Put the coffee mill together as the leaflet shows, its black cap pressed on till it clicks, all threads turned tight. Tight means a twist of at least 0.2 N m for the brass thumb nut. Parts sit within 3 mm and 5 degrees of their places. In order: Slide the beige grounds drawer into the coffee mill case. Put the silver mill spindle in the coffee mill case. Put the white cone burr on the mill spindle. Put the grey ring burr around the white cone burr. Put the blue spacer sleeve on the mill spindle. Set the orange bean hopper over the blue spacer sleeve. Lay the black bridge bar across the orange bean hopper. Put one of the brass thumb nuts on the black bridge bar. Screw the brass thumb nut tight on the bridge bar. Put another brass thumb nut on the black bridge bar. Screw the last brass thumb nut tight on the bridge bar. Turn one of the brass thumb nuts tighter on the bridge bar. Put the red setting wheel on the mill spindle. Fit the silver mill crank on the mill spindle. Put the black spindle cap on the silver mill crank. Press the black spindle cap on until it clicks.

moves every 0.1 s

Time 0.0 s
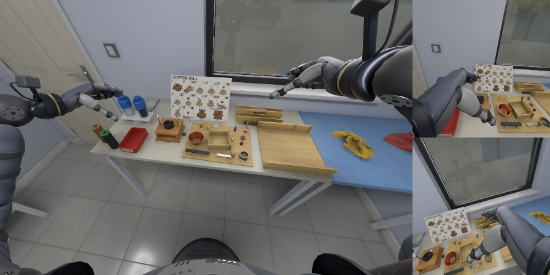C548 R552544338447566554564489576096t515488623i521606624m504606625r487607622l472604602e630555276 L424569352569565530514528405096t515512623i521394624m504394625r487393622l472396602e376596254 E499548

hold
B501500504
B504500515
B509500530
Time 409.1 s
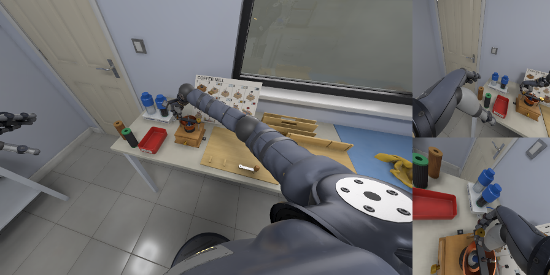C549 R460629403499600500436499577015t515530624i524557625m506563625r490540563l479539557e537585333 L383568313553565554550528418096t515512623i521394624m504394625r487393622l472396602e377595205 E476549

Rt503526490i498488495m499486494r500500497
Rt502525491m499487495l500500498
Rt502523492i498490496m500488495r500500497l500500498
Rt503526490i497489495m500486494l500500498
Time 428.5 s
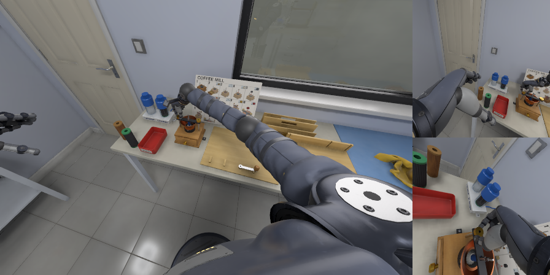C549 R461629404500600500436500577008t515530624i515563625m507544566r490540559l479540553e537585333 L383568313553565554550528418096t515512623i521394624m504394625r487393622l472396602e377595205 E476549

R500500500500508500500
R499500500500515500500
R499500500500518500500m500501498r499501499l500501499
R500500500500518500500
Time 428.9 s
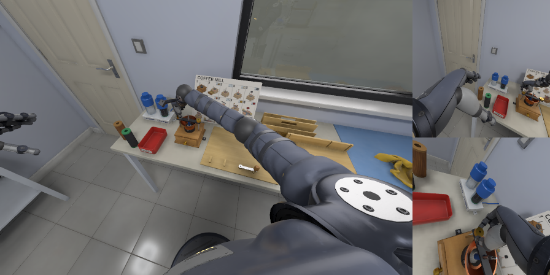C549 R461629404500600500451500587008t512530624i515563625m507544564r490541557l479541552e536586333 L383568313553565554550528418096t515512623i521394624m504394625r487393622l472396602e377595205 E476549

R500500501500518500500e493497500 L500500500
R500500501500519500500t508523492r500501499
R501500501500519500500
R501500500500519500500
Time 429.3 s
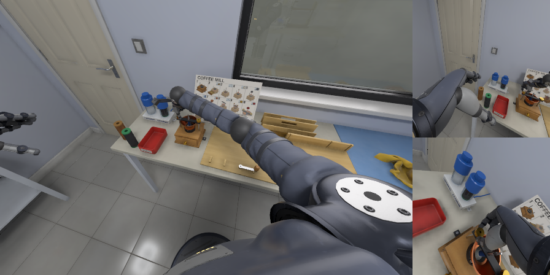C549 R460629404499600500477499597008t508531624i515563625m507545563r490542556l478542551e532585332 L383568313553565554550528418096t515512623i521394624m504394625r487393622l472396602e377595205 E476549

R501500500500519499500t513523493r500501499
R501500500500519499500
R501500500500519500500t516524492
R499499499500517500500
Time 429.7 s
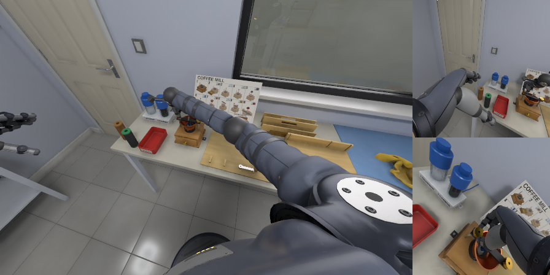C549 R461629404500600501505499600007t509531624i515561624m507545563r490543556l478542551e526584331 L383568313553565554550528418096t515512623i521394624m504394625r487393622l472396602e376595205 E476549

R496499499500510500500t514523492i503482494
hold
hold
R494499499
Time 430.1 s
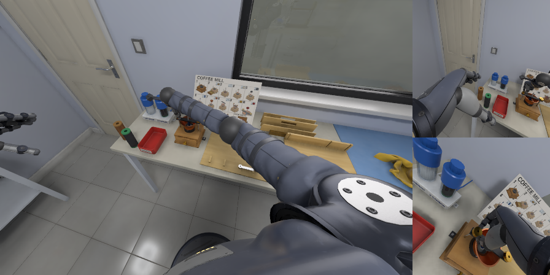C549 R462629404501600501514499599006t510532624i516561625m507545563r490543556l478542551e523583330 L383568313553565554550528418096t515512623i521394624m504394625r487393622l472396602e376595205 E476549

L499500500
Rt515523492
R494500499
hold
L499501501
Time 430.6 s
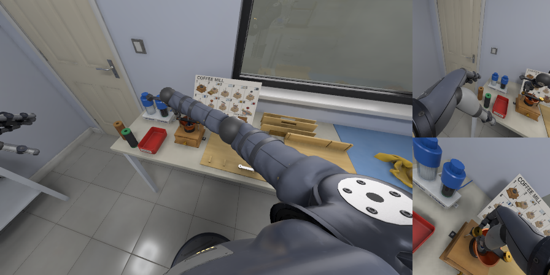C549 R461629404501600501514499599006t510532624i516561625m507545563r490543556l478542551e522583330 L383568313553565554550528418096t515512623i521394624m504394625r487393622l472396602e376595205 E476549

hold
Rt517523491i503483493
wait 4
R493499499500500501500
hold
hold
R499500500500500500500
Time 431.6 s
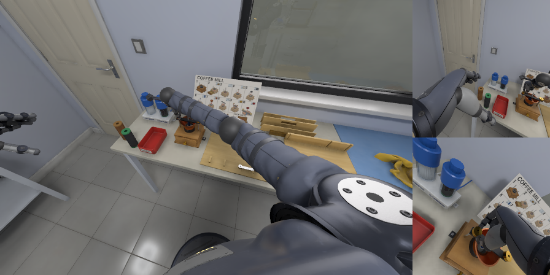C549 R462629404501600501515499599006t511532624i516562624m507545563r490543556l478542551e522583330 L383568313553565554550528418096t515512623i521394624m504394625r487393622l472396602e376595205 E476549

hold
hold
R493500501t511522492i502486495
hold
hold
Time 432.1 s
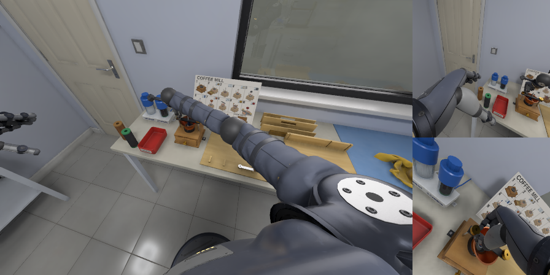C549 R463629404502600500516500599004t517533624i516558624m507545563r490543556l478542551e523584331 L383568313553565554550529418096t515512623i521394624m504394625r487393622l472396602e376595205 E476549

Rt508517494i502490496
Rt503506498i500496499
Rt500499500i500501500
Rt501498500i500502500
Rt502498500i500503500
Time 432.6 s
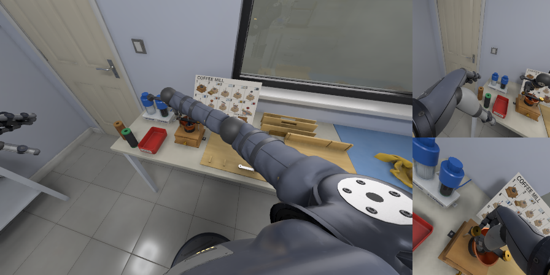C549 R463629404501600500516499599009t513529624i516562624m507545563r490543556l478542551e523583330 L383568313553565554550528418096t515512623i521394624m504394625r487393622l472396602e376595205 E476549

Rt503497500i500503500
Rt503492500i500509501m500500502r500498503l501498502
Rt503491500i500512501m500498507r500498506l501498506
Rt500493500i499509501m500499509r500499505
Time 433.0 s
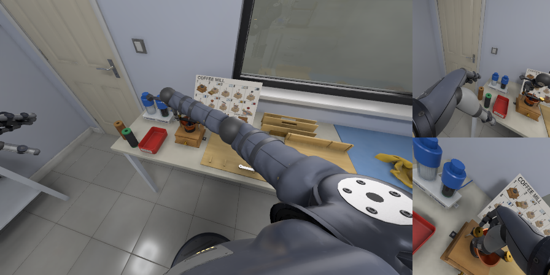C549 R462629404501600501515499599022t517521624i516572625m507543567r490541560l479540555e523583330 L383568313553565554550528418096t515512623i521394624m504394625r487393622l472396602e377595205 E476549

R501500500t499498500i499503500m500499507r500500503l500499503
Rm500501505r500500502l500500502
R501500500i500499500r500500502l500500502
Rr500500502
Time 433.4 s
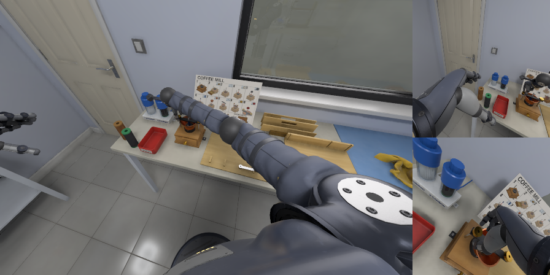C549 R462629404501600501515499599024t515520624i515573625m507544573r490541563l479539558e523583330 L383568313553565554550528418096t515512623i521394624m504394625r487393622l472396602e377595205 E476549

R499500500r500500502l500500502
Rr500500502
hold
Rr500500502
Rr500499501
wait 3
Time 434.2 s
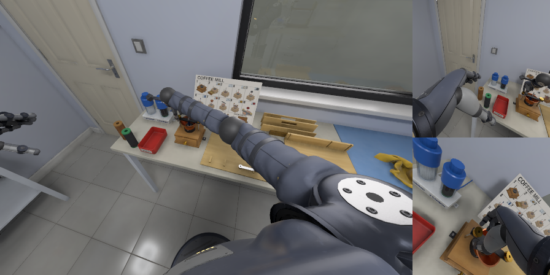C549 R462629404501600501515499599023t515520624i515573625m507544574r490540566l478539559e523583330 L383568313553565554550528418096t515512623i521394624m504394625r487393622l472396602e377595205 E476549

R502484498500497501500
R505470497499494501500
R514474496499489500500
R521486494500485500500
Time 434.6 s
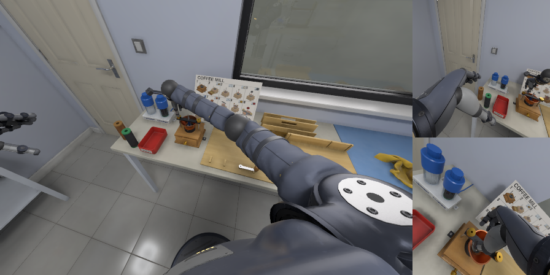C549 R464620403500600500506500600023t515520624i515573625m507544574r490540566l478539559e530583333 L383568313553565554550528418096t515512623i521394624m504394625r487393622l472396602e377595205 E476549

R525492493500483500500
R526491494500483500500
R525492494499483500500
R523493493499483500500
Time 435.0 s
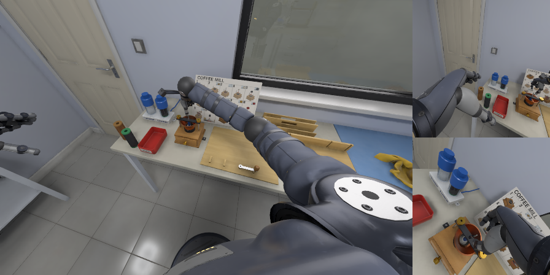C549 R475617400500600500480500598023t515520624i515573625m507544574r490540566l478539559e547586334 L383568313553565554550528418096t515512623i521394624m504394625r487393622l472396602e376595205 E476549

R521495493500483500500
R519498495500483501500e531500498
R520502495500483500500e530499497
R521507494499483500500
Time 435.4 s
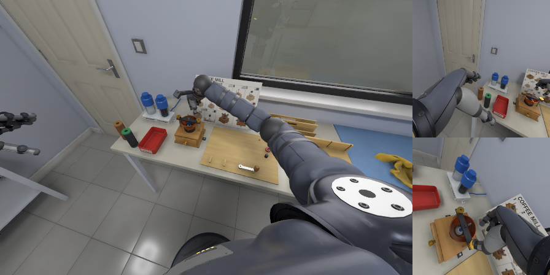C549 R484616397500600501455499589023t515520624i515573625m507544574r490540566l478539559e561587333 L383568313553565554550528418096t515512623i521394624m504394625r487393622l472396602e377595205 E476549

R517515496499484500500
R512521498500485500500
R507521498500489500500
R503517499
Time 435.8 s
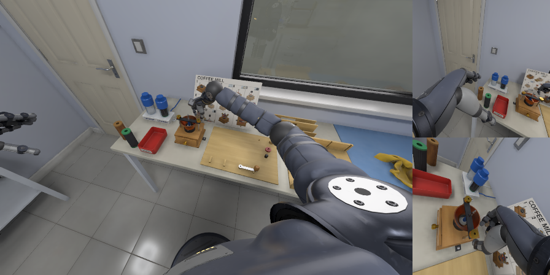C549 R490623396500600500438500579023t515520624i515573625m507544574r490540566l478539559e568589330 L383568313553565554550528418096t515512623i521394624m504394625r487393622l472396602e377595205 E476549

R501513500500498500500
R500511500
R500507500
R500505500
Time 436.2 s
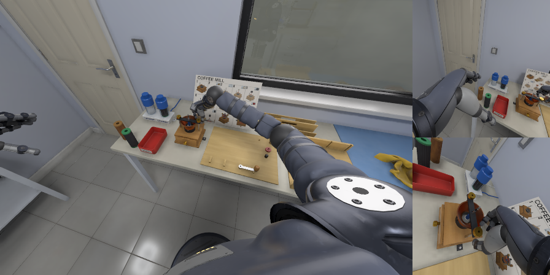C549 R490628396500600500436500577023t515520624i515573625m507544574r490540566l478539559e569591329 L383568313553565554550528418096t515512623i521394624m504394625r487393622l472396602e377595205 E476549

hold
hold
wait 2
R500500499
R500500498t500505500i501495500
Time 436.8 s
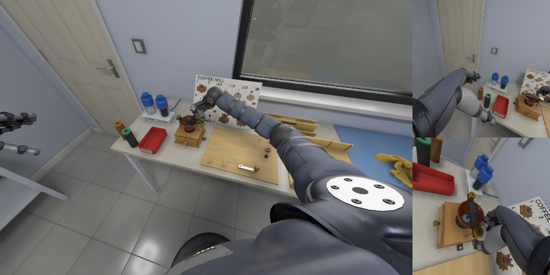C549 R490629396500600500436500577023t515520624i515573625m507544574r490540566l478539559e569591329 L383568313553565554550528418096t515512623i521394624m504394625r487393622l472396602e377595205 E476549

Rt500503500i500497500
Rt500504500i500495500
Rt500503500i500496500
Ri500495500
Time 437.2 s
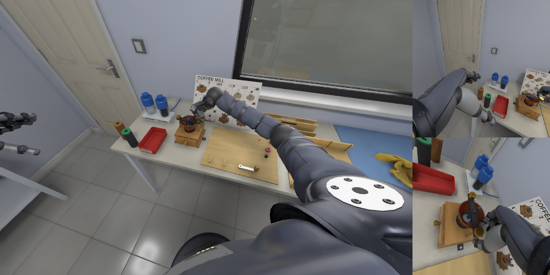C549 R490629396500600500436500577017t516524624i515568625m507544574r490540566l478539559e569591329 L383568313553565554550528418096t515512623i521394624m504394625r487393622l472396602e377595205 E476549

Rt500503500i500495500
Rt500503500i500498500
Rt500503501i500501500
Rt500503501i500501500
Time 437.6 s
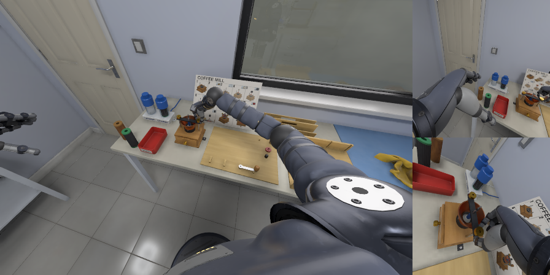C549 R490629396500600500436500577012t516528625i515567626m507544574r490540566l478539559e569591329 L383568313553565554550528418096t515512623i521394624m504394625r487393622l472396602e377595205 E476549

Rt500504500
Rt500506500
Rt499504499i500496499
Rt500512496i501487496m500500499r500500498l501500499
Rt502520492i503479493m500500497r500500497l501500497
Rt503524491i504476492
Ri504477492m500500497r500500497
Rm500500497r500500497l501500498
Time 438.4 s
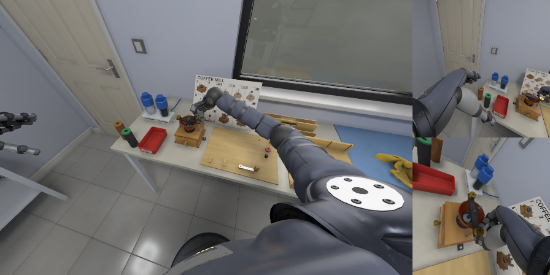C549 R490629396500600500436500577008t515531624i516565625m507544570r490540562l479539556e569591329 L383568313553565554550528418096t515512623i521394624m504394625r487393622l472396602e377595205 E476549

Rt503521493i503481494m500500497l501501498
Rt502513496i502488497m500500497r500500497l500500498
Rt502511497i501491498m500500497r500500497l500500498
Rm500500497l500500498
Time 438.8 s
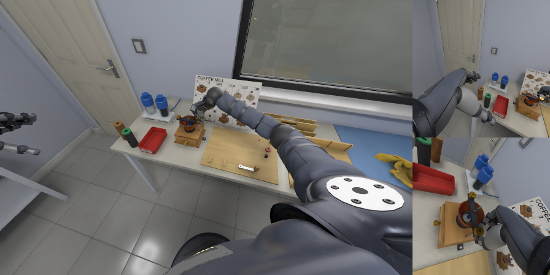C549 R490629396500600500436500577009t516531624i516566625m507544567r491540559l479540554e569591329 L383568313553565554550528418096t515512623i521394624m504394625r487393622l472396602e377595205 E476549

Rt501511497m500500497r500501498l500501498
Ri501489497m500500497
R500500500500502500500
R500499500500508501500m500501498r499501499l500501499
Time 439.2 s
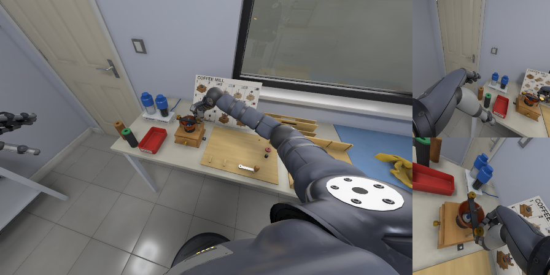C549 R490629396500600500438500578009t515531624i515566625m507544563r491541558l479541552e569591329 L383568313553565554550528418096t515512623i521394624m504394625r487393622l472396602e377595205 E476549

R500499500500515500500
R500500500500518500500t502513497
R500500500500519500500t504515496i502486496r500501499
R500499500500519500500t506518494i502484495
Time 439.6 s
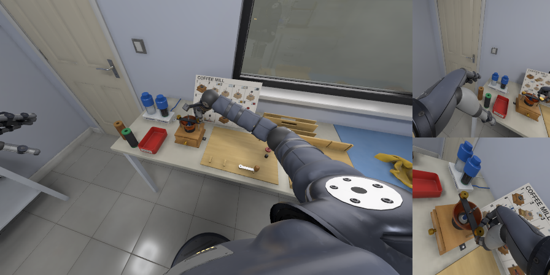C549 R490629396500600500461500592010t512530624i516566625m507545562r490542557l478541551e567593328 L383568313553565554550528418096t515512623i521394624m504394625r487393622l472396602e377595205 E476549

R500500500500519500500t507521493i502482494r500502499
R500500500500518500500t508523492i502479493e489500503
R500499500500518500500t509525491i503477492
R498499500500518500500i503478492
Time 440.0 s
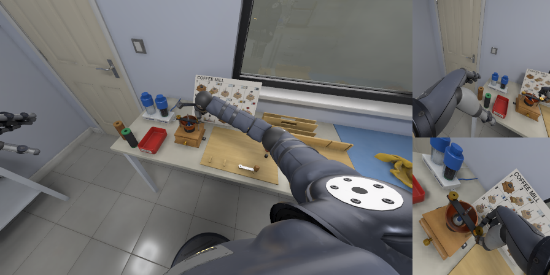C549 R490629396499600500487499599009t513531624i516564625m507545562r490543556l478541551e562594329 L383568313553565554550528418096t515512623i521394624m504394625r487393622l472396602e376595205 E476549

R497499500500518500500
R498499499500518499500
R499500500499518499500
R499500500500511500500
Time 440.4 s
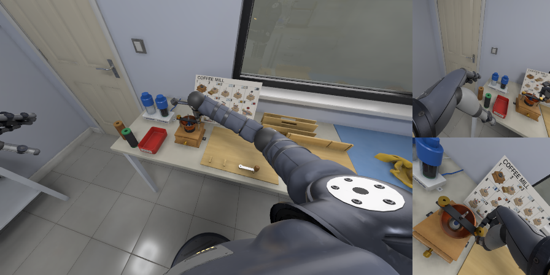C549 R490629396500600500513500599008t512531624i515564625m507545562r490543556l478541551e555595329 L383568313553565554550528418096t515512623i521394624m504394625r487393622l472396602e377595205 E476549

R500499499500504500500
Rt510525491i503480493
hold
hold
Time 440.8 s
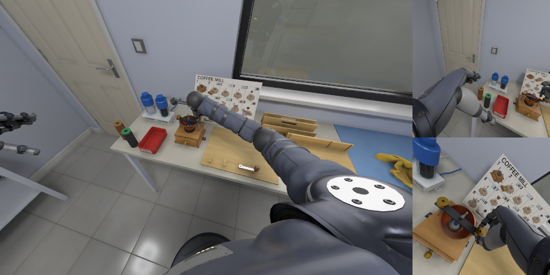C549 R490629395500600500514500599008t512531624i515564625m507545562r490543556l478541551e555595329 L383568313553565554550528418096t515512623i521394624m504394625r487393622l472396602e377595204 E476549

hold
Rt511525491
hold
hold
